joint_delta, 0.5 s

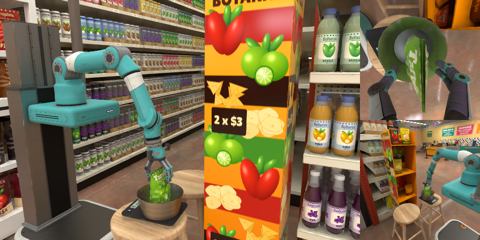R joints 3 76 78 -4 19 -7, 534 -20 600, 16 0 -99, 99 -2 16, 71, tips 0 -49 122, 10 36 124, -10 37 124. Torso joints 496. Camera 1068 -825 1020, -47 86 -20, 88 48 -1

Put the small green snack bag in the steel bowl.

R500350643501486506510t500501500i500510499m500510499
